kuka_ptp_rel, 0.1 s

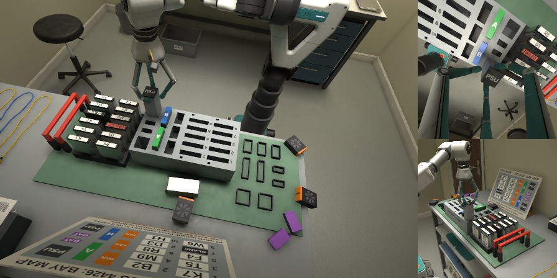R joints 121 91 -97 129 102 -106 130, 391 -455 1014, 0 0 -100, -2 -100 0, 40, tips 0 -23 198, 26 11 199, -27 12 199. Torso joints 311. Base. Camera 870 -250 1538, -56 -1 -83, -16 98 10

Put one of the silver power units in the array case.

PTP_REL {A1 -0.07, A2 0.02, A3 0.03, A4 0.10, A5 -0.01, A6 0.05, A7 0.08}
GRIP(25.5)
